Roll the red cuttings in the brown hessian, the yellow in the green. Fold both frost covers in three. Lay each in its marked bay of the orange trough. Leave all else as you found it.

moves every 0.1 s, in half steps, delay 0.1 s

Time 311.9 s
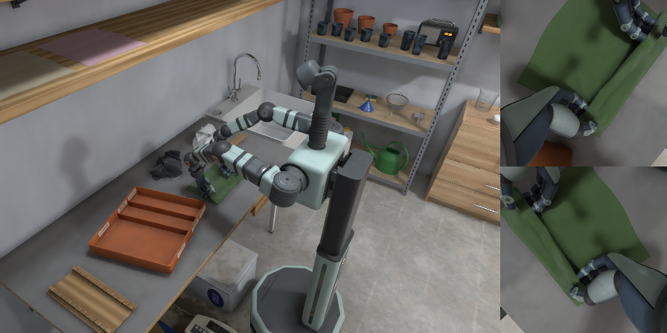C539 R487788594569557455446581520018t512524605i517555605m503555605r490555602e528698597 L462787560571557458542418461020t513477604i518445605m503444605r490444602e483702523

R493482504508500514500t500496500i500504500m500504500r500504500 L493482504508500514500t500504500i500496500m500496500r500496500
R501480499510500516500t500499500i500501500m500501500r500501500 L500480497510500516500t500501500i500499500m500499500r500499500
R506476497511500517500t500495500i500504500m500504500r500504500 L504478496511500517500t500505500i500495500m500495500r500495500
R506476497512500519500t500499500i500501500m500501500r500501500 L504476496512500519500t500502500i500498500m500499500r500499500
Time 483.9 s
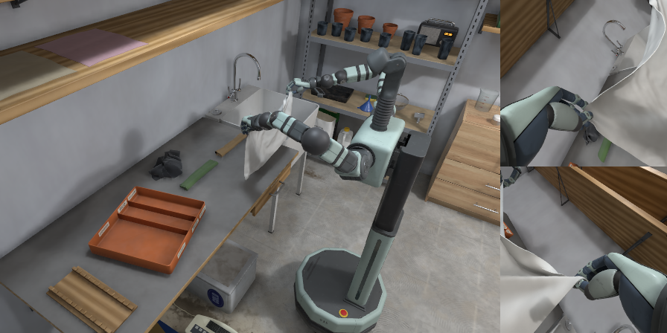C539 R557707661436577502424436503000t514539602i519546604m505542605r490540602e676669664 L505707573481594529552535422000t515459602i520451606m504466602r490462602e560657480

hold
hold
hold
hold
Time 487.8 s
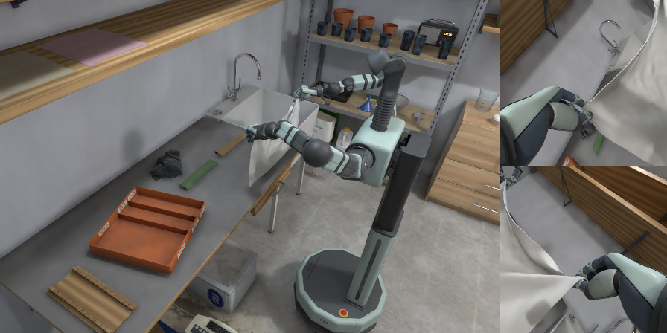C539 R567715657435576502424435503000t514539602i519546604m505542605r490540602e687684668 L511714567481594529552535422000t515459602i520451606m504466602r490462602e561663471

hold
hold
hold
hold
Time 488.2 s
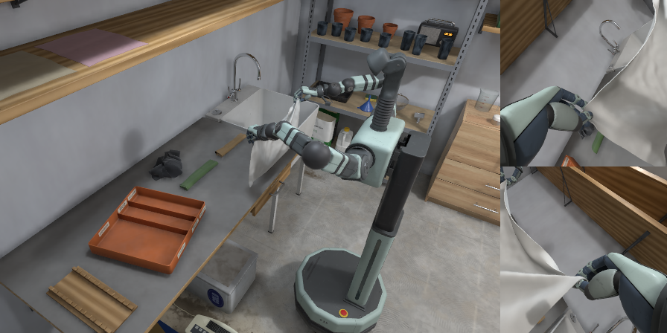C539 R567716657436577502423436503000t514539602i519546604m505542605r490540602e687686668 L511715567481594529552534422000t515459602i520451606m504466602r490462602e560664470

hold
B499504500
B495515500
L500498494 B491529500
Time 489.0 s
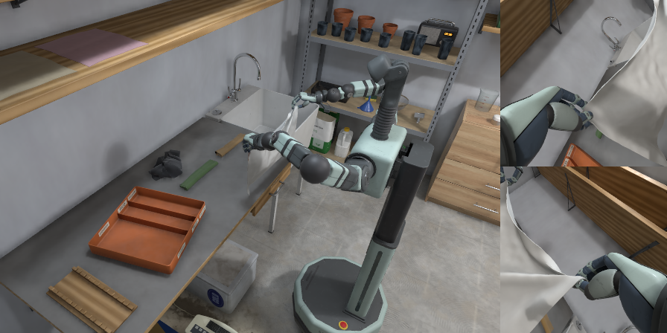C539 R563716636436577502423436502000t514539602i519546604m505542605r490540602e683686651 L506715546481594529553535422000t515459602i520451606m504466602r490462602e557665452

B484552501
B486544500
B490533500
R507500507 B494519501
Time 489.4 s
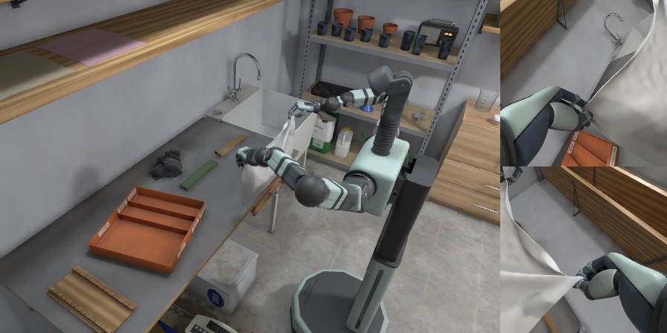C539 R557716614436577502423436502000t514539602i519546604m505542605r490540602e677686628 L501715523481594529553535422000t515459602i520451606m504466602r490462602e551664430

hold
hold
hold
hold
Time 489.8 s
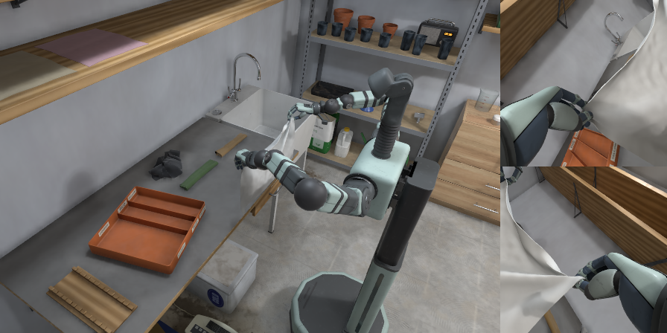C539 R557716613436577502424436503000t514539602i519546604m505542605r490540602e676687623 L501715522481594528553534422000t515459602i520451606m504466602r490462602e550664426

L502498490500500500500
L500498489
hold
hold
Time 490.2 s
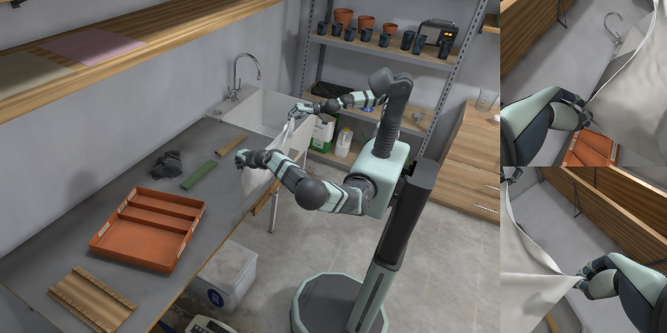C539 R556716611436577502423436502000t514539602i519546604m505542605r490540602e676686623 L500715521481594529553534422000t515459602i520451606m504466602r490462602e550664425

hold
hold
hold
hold
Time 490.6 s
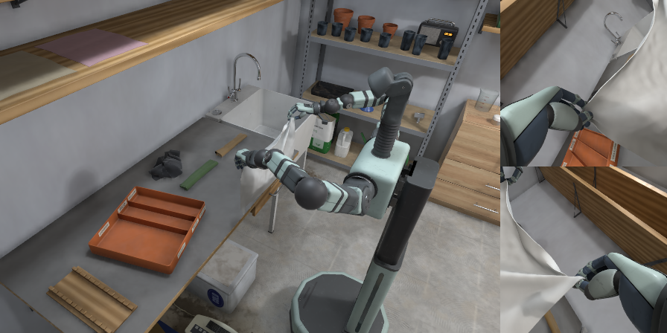C539 R556716612436577502423436502000t514539602i519546604m505542605r490540602e676686623 L500715521481594528553534422000t515459602i520451606m504466602r490462602e550664425

hold
hold
hold
hold
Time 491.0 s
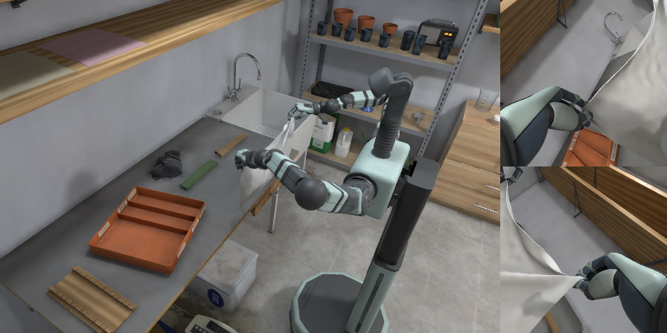C539 R556716612436577502423436502000t514539602i519546604m505542605r490540602e676686623 L500715521481594528553534422000t515459602i520451606m504466602r490462602e550664425

hold
hold
hold
hold
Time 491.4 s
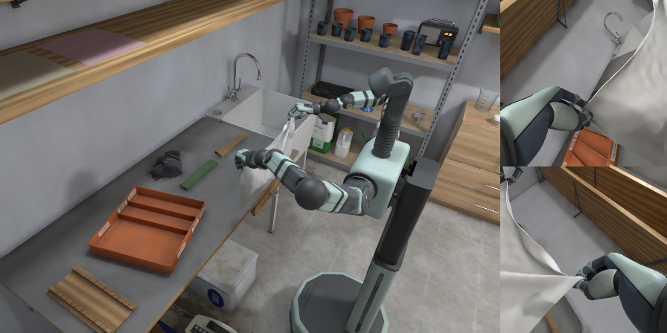C539 R556716612436577502423436502000t514539602i519546604m505542605r490540602e676686623 L500715521481594528553534422000t515459602i520451606m504466602r490462602e550664425

hold
hold
hold
hold
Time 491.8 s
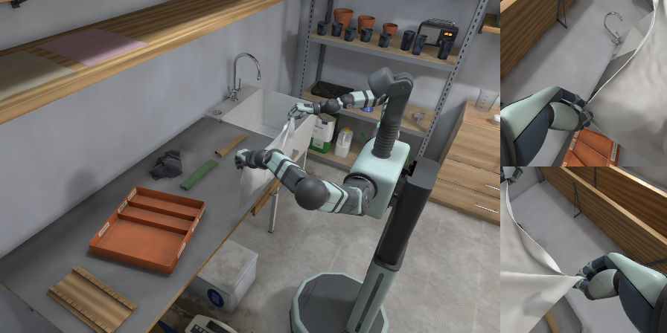C539 R556716612436577502423436502000t514539602i519546604m505542605r490540602e676686623 L500715521481594528553534422000t515459602i520451606m504466602r490462602e550664425

hold
hold
hold
hold
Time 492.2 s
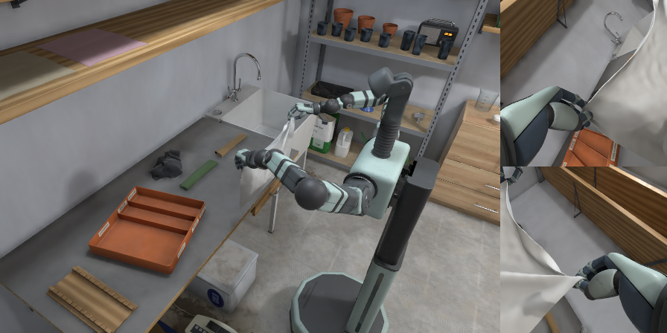C539 R556716612436577502423436502000t514539602i519546604m505542605r490540602e676686623 L500715521481594528553534422000t515459602i520451606m504466602r490462602e550664425

hold
hold
hold
hold
hold
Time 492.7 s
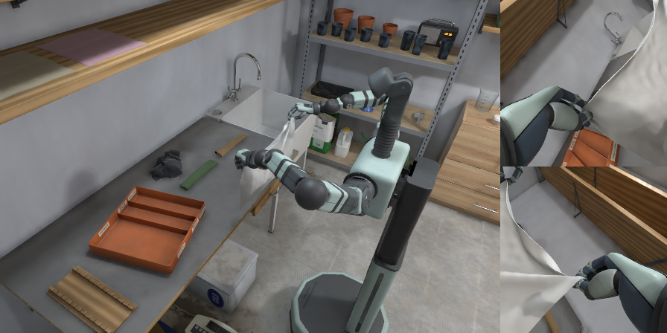C539 R556716612436577502423436502000t514539602i519546604m505542605r490540602e676686623 L500715521481594528553534422000t515459602i520451606m504466602r490462602e550664425

hold
hold
hold
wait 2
R503508497 L503508497
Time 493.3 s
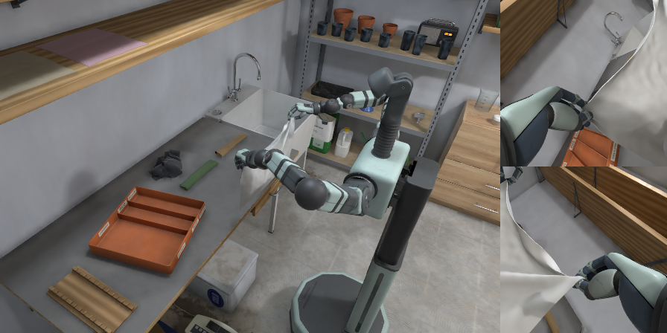C539 R556716612436577502423436502000t514539602i519546604m505542605r490540602e676686623 L500715521481594528553534422000t515459602i520451606m504466602r490462602e550664425

R501520499e497516506 L503520497
R501532499e497528508 L501530499
R501540501500498500500e497530508 L501538499
R501544501e493524507 L501542499
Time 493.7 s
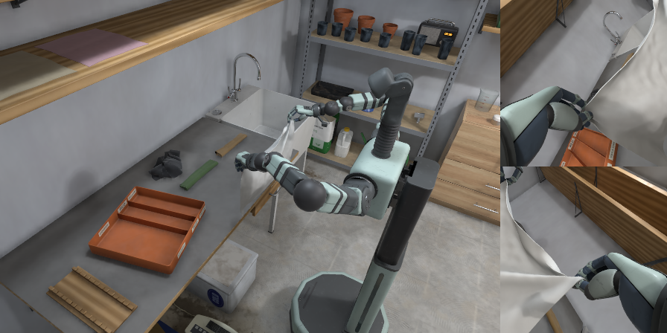C539 R556720612436577502423436502000t514539602i519546604m505542605r490540602e676690624 L500719521481594528553534422000t515459602i520451606m504466602r490462602e549665425

R501546499501498501500e493520507 L503546497
R501546499501496501500 L501544499
R501546499500496500500m500488493 L500544497
R500548500500496500500 L500546497
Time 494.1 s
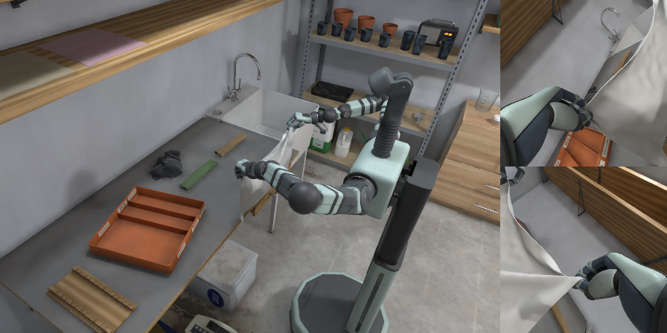C539 R556730612435576501424435500000t514539602i519546604m505542605r490540602e675695626 L500729521481594528553534422000t515459602i520451606m504466602r490462602e546669426

R500548500500496500500 L501546499
R497546500500494500500t504528483i498483492 L500546500
R496546501500494500500 L496546501
R493546504501494501500i498483491 L491544503
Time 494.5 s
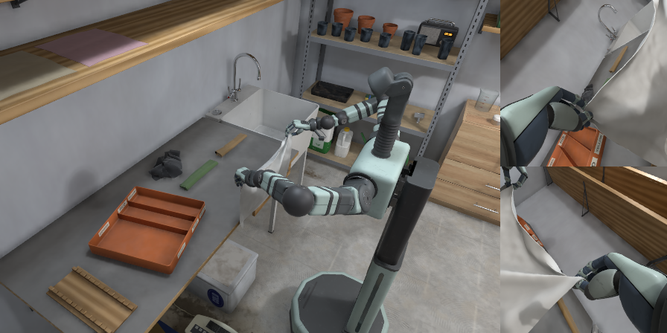C539 R556741612436576498424436498000t514539602i518546604m503542605r490540602e670695627 L500739521481594528553534422000t515459602i520451606m504466602r490462602e542673427

R489544508501492501500t505528482i500482491m502487494r500499500 L491544506500498500500
R486542511499492501500 L487544507
R484542510499492501500m502487493 L484542510499498499500
R483540511501492501500i498481491r500499500 L483540511
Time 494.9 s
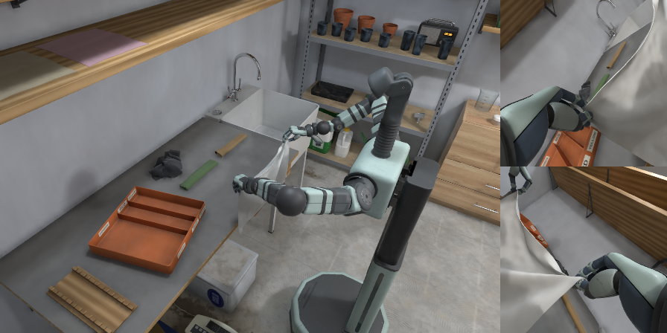C539 R553751614435576494424435494000t514540602i518546605m503541606r489539602e662695629 L497749523480594528553534422000t515459602i520451606m504466602r490462602e537677432

R481540512501490501500t504528482 L483540511500498500500
R480538514501490501500 L481540512500496500500
R479538512500490500500t504529481i498481490 L480538514
R479538512499490501500m502487493 L479538512499498499500
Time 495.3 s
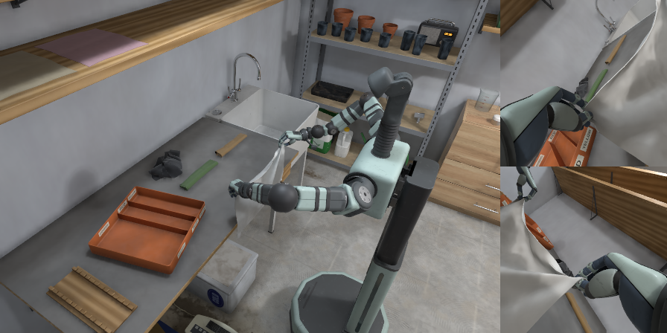C539 R549760616435576490425434488000t514540602i518546605m503540606r489538602e651698630 L492758525481594526555533423000t515459602i520451606m504466602r490462602e532680438

R479538512499492501500 L479538512499498499500
R480538514500492500500 L480538514
R477536514501492501500 L479538512500496500500
R476536515501492501500 L479536512
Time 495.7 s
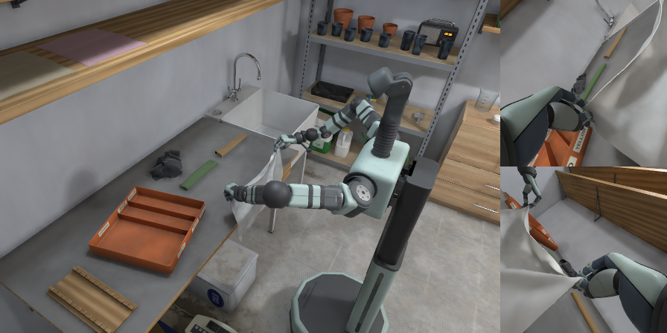C539 R543769619436575485427434484000t514540602i518546605m503540606r489538602e641703630 L487767529481595525556532424000t515459602i520451606m504466602r490462602e528685446

R476534515500492500500 L477536514499498499500
R474534517500492500500 L474534514499498499500
R474534517501492499500 L474534517
R473532515501494499500 L474534517500496500500
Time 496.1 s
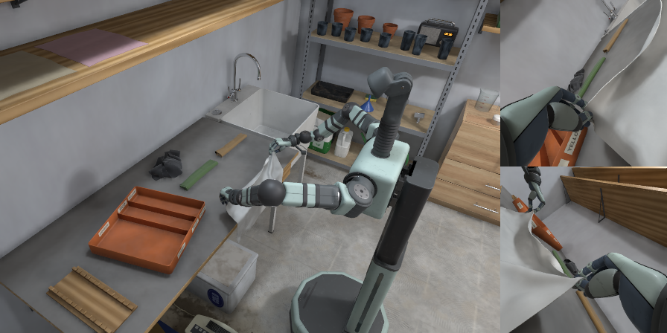C539 R538777623436575481428434479000t514540602i518546605m503540606r489538602e632712628 L481775532481595524558530425000t515459602i520451606m504466602r490462602e526690453

R471528517500494500500 L473532515
R471528517500494500500 L473528515500498500500
R473526515501494501500 L474526517500498500500
R479520512501494501500 L479522512
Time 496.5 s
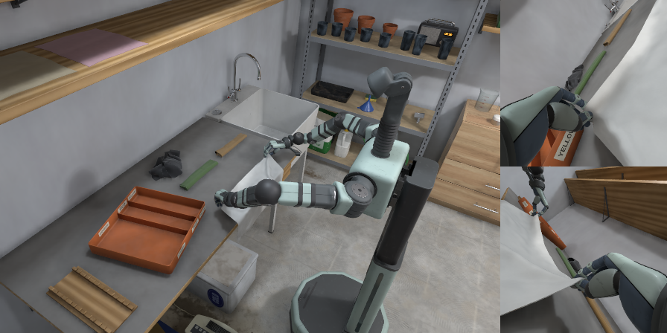C539 R531784627438575478429434475000t514540602i518546605m503540606r489538602e624723623 L475782536481595523560530426000t515459602i520451606m504466602r490462602e524696461

R487514510 L486516508500498500500
R496506504 L493506504
hold
R503496497500500500500
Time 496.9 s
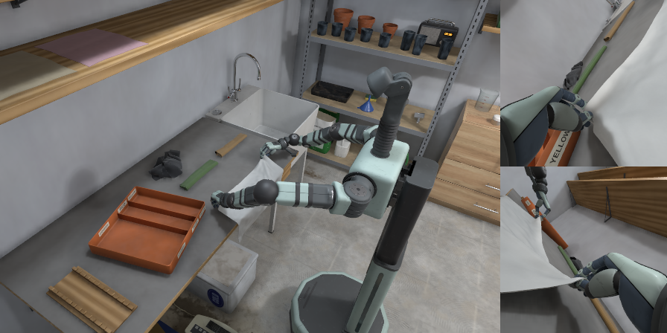C539 R527788629438575476430434473000t514540602i518545605m503540606r489538602e620734617 L471786538481595523561530426000t515459602i520451606m504466602r490462602e523700465

hold
hold
hold
hold
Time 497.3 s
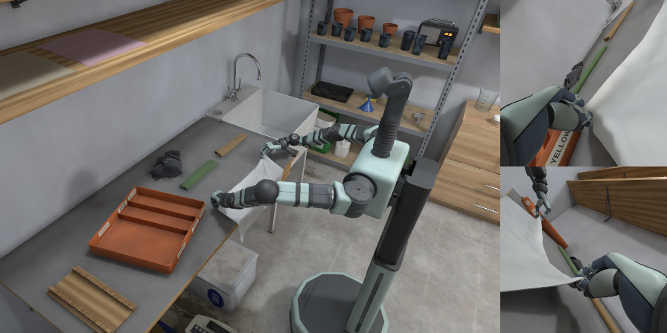C539 R527788629438575476430434473000t514540602i518545605m503540606r489538602e620735617 L471786538481595523561530426000t515459602i520451606m504466602r490462602e523700465

hold
R501494496
hold
hold
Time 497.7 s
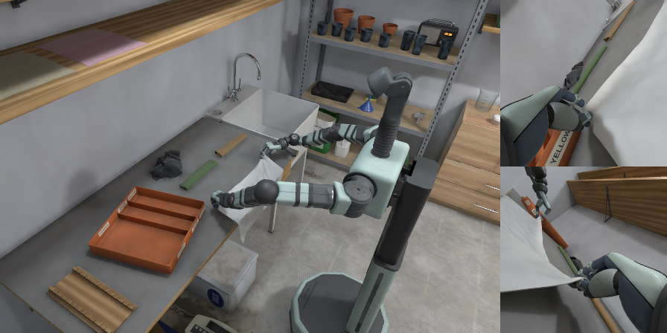C539 R527788629438575476430434473000t514540602i518545605m503540606r489538602e620734617 L471786538481595523561530426000t515459602i520451606m504466602r490462602e523700465

hold
hold
hold
hold
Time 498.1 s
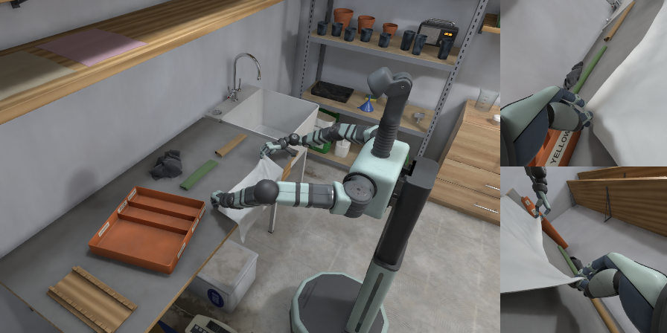C539 R527788629438575476430434473000t514540602i518545605m503540606r489538602e620734617 L471786538481595523561530426000t515459602i520451606m504466602r490462602e523700465

B506500500
B516500500
B527500500
B536500501
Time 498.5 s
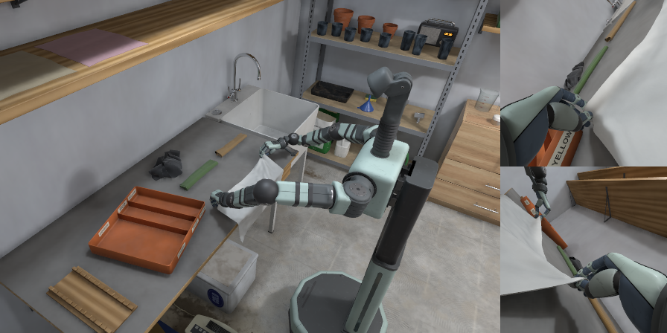C539 R526787630438575476430434473000t514540602i518545605m503540606r489538602e617734618 L469785539481595523561530427000t515459602i520451606m504466602r490462602e521701466

Li496524489 B542500501
B544500500
B543500500
Lm501505497 B538500501
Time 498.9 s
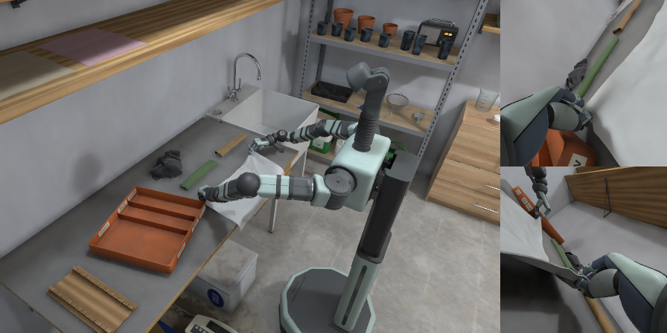C539 R509788639439575476430434473000t514540602i518545605m503540606r489538602e602735627 L453787548481596523561530426000t515459602i520450606m504466602r490462602e506701475

B531500501
B522500500
B511500500
hold
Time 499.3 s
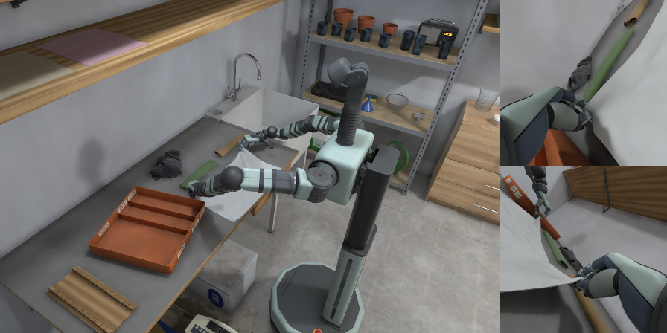C539 R496788646439575476430434473000t514540602i518545605m503540606r489538602e589734635 L441786555481596523561530427000t515459602i519451606m504466602r490462602e493700482

hold
hold
hold
hold
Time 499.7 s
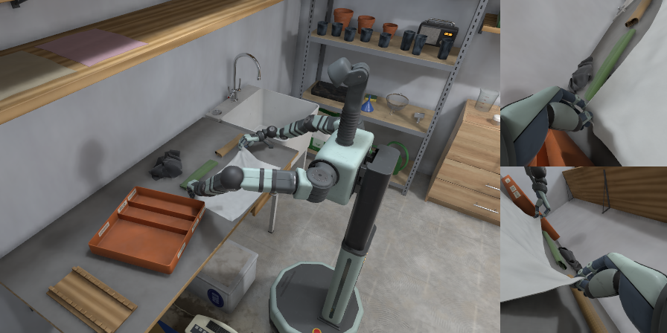C539 R497787646438575476430434473000t514540602i518545605m503540606r489538602e590734634 L442785554481595523561530427000t515459602i519451606m504466602r490462602e494700482

hold
hold
hold
hold
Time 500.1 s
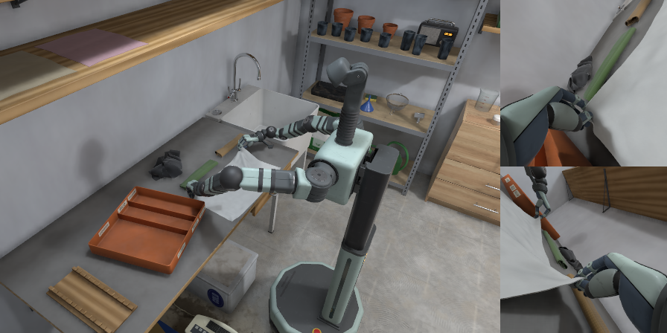C539 R497788646439575476430434473000t514540602i518545605m503540606r489538602e589734634 L441786555481595523561530427000t515459602i519451606m504466602r490462602e493700482

hold
hold
hold
hold
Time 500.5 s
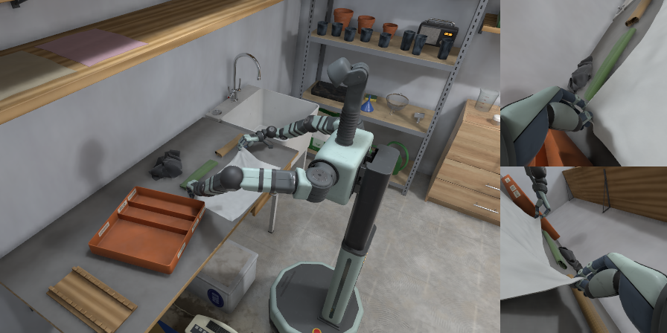C539 R497788646438575476430434473000t514540602i518545605m503540606r489538602e589734634 L441786555481595523561530427000t515459602i519451606m504466602r490462602e493700482

hold
L497506500496498496500
L492514500492496494500
L490518501490496493500
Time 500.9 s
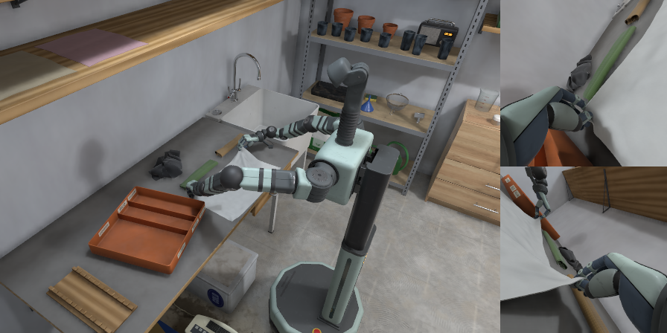C539 R497788646438575476430434473000t514540602i518545605m503540606r489538602e589734634 L440788555483597520563526427000t515459602i519451606m504466602r490462602e493701484

L489516500489496491500
L489516500489496491500
L492514500490496493500
L494508500
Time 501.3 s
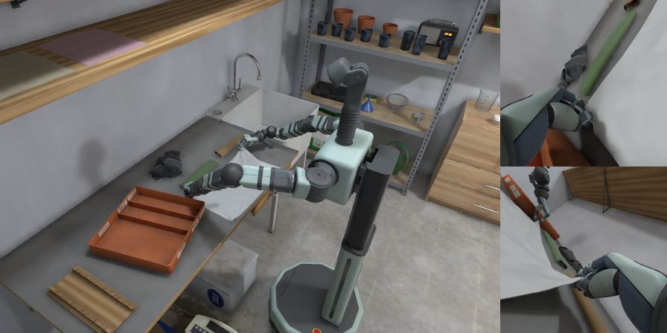C539 R497788646438575476430434473000t514540602i518545605m503540606r489538602e589734634 L438791555488599513566517427000t515459602i519451606m504466602r490462602e494702488

hold
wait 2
Lt503474483
L501500499499500499500t501480489i497520492m500501499r500498501
Lt499497499i498509497m500492502r499493501
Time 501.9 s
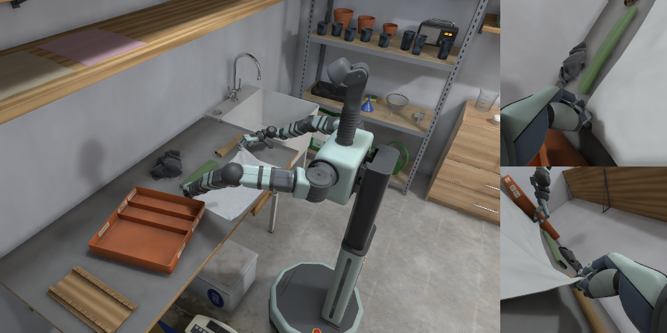C539 R497788646438575476430434473000t514540602i518545605m503540606r489538602e589734634 L437792555490599511567515427000t515459602i519451606m504466602r490462602e494703490

Lt498506503i499505499m499490503r500493500
Lt498512503i500502499m500486503r500491500
L500500497t497511503i499505498m500488503r500497500
Lt497515502i499503498m501486503r500495500
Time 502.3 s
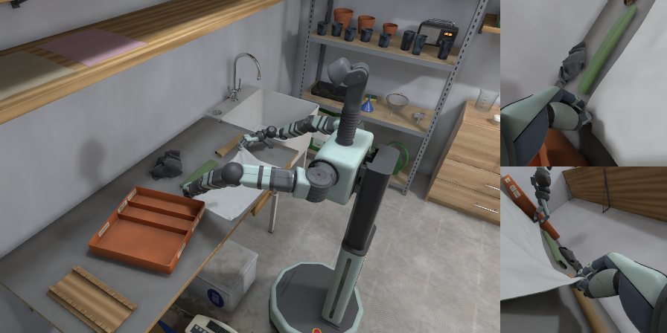C539 R497788646438575476430434473000t514540602i518545605m503540606r489538602e589734634 L437792555490599511567515427000t515462603i518450607m503458604r490454602e494703491

L503498497t497510501i499503498m501491502r500499500
Lt497512500i499498499m501493500r500496500
L501498496i500497500m500500499
L500496497t499511500i500493501m499499499r500494500
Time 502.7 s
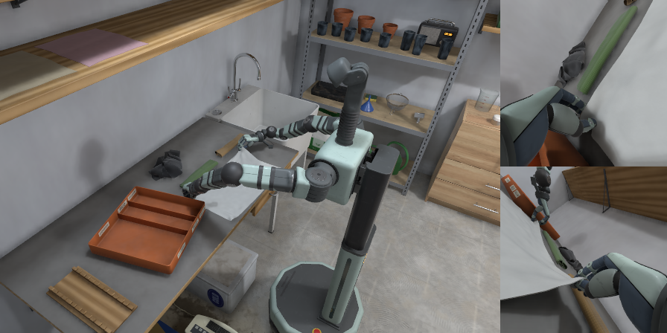C539 R497788646438575476430434473000t514540602i518545605m503540606r489538602e589734634 L437792555490599511567515427010t512472604i517453604m504447606r489451602e494703490

L500494497t499509500m499500500
L500482500501498501500t500510500i500493501m499496500r500493500
L500470500503496503500t501502500i500496500m500498500r500497500
L499462501504496504500i500494500m500495500r500495500
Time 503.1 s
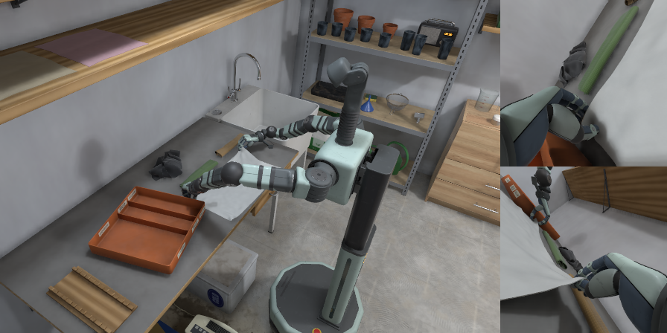C539 R497788646438575476430434473000t514540602i518545605m503540606r489538602e589734634 L437790555490599511567515427025t511483604i517446605m503445605r489445602e494702490

L499460501504496504500t501496500i500497500
L500460500503496503500t501500500i500494500m500494500r500494500
L504460499503494503500t501499500i500498500m500498500r500497500
L523460495501488501500t500504500i500495500m500495500r500495500
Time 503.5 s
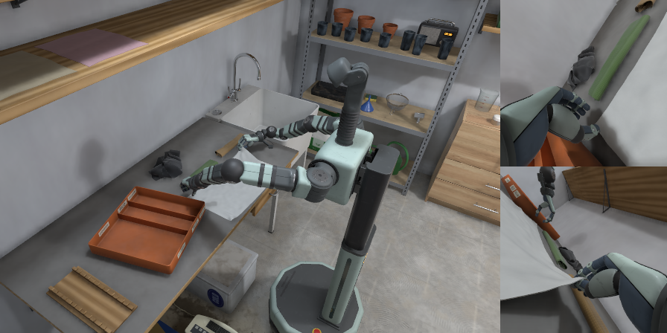C539 R497788646438575476430434473000t514540602i518545605m503540606r489538602e589734634 L436782556487598513569519430029t512482604i517441605m503440605r489440602e494696488

L544462494500484500500t500501500i500499500m500499500r500499500
L561466491499484499500t500504500i500496500m500496500r500496500
L569470488499484499500t500501500i500499500m500499500r500499500e507468487
L574476490497482500500t500505500i500496500m500496500r500496500e507472493
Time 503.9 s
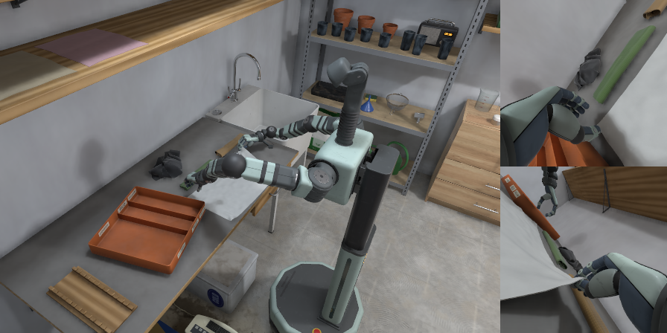C539 R497788646438575476430434473000t514540602i518545605m503540606r489538602e589734634 L444775555485598512576519438035t512484604i517437605m503437605r489436602e496687485

L574480490497482500500t500501500i500499500m500499500r500499500
L575482491499482499500t500504500i500496500m500496500r500496500
L575484494499482499500t500501500i500499500m500499500r500499500
L576488496499482499500t500504500i500496500m500496500r500496500
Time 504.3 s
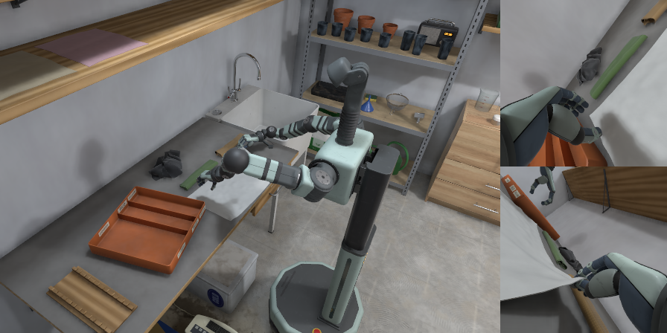C539 R497788646438575476430434473000t514540602i518545605m503540606r489538602e589734634 L460770553484598509584518448041t512487604i517434605m503434605r489433602e497681484

L576488496499480499500t500501500i500499500m500499500r500499500
L576492498499478499500t500504500i500496500m500496500r500496500
L574494501499474499500t500501500i500499500m500499500r500499500
L572498505497472497500t500505500i500496500m500496500r500496500
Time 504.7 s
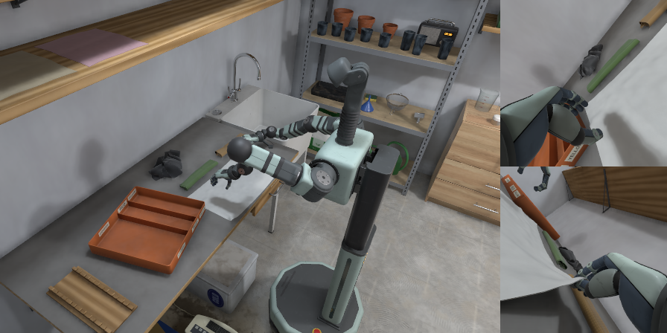C539 R497788646438575476430434473000t514540602i518545605m503540606r489538602e589734634 L477768553484599506591517461046t512490604i517431605m503431605r489430602e500677495

L568502510496468499500t500501500i500499500m500499500r500499500e553488615
L558506511497468500500t500504500i500496500m500496500r500496500e565486613
L549506511497470500500t501501500i500499500m500499500r500499500e564492591
L539508509499474499500t501504500i500496500m500496500r500496500e549500564
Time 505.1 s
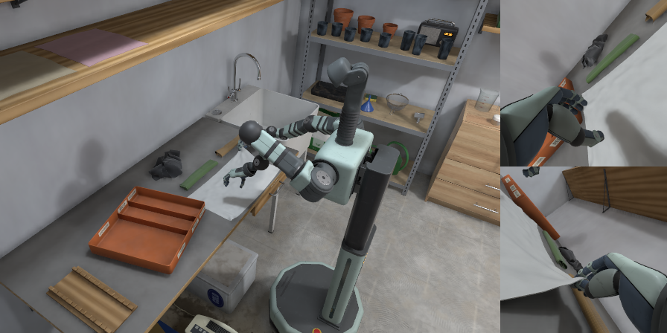C539 R497788646438575476430434473000t514540602i518545605m503540606r489538602e589734634 L491769555484599501597516482052t512493604i518428606m503428605r489428602e511674518

L528508506499480499500e535504544
L513504502t500503500e518504521
hold
hold
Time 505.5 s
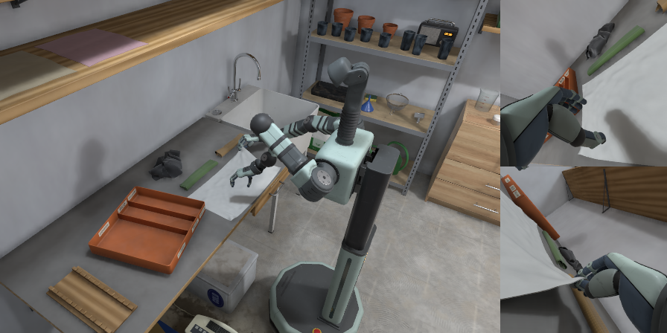C539 R497788646438575476430434473000t514540602i518545605m503540606r489538602e589734634 L498770557485599498599515496059t513496604i518425606m503425605r489424602e519674528

hold
hold
hold
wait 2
B500499501
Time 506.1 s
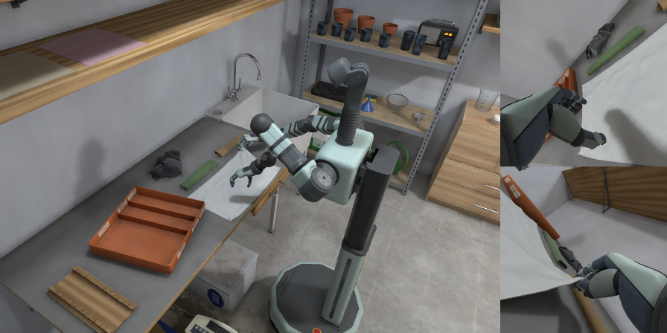C539 R497788646438575476430434473000t514540602i518545605m503540606r489538602e589734634 L497770557485599498599515496060t513497604i518424606m503424605r489424602e519674528

B500498501
R502496493 B500497502
B499497502
R502496493500502500500 B499497502
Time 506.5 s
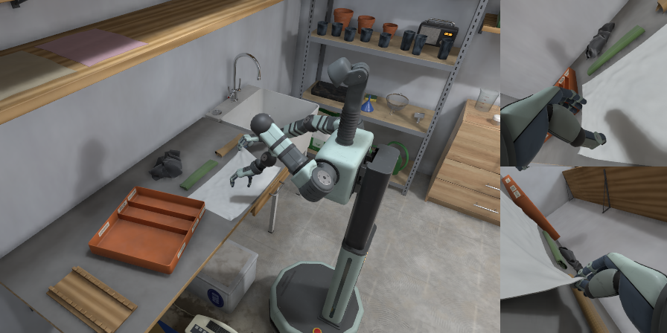C539 R497788646439575475430434472000t514540602i518545605m503540606r489538602e589734635 L498770557485599498599515496060t513497604i518424606m503424605r489424602e520674529

B499497502
R502496493 B500496502
R502498493 B500495503
R502498493500502500500 B499495503
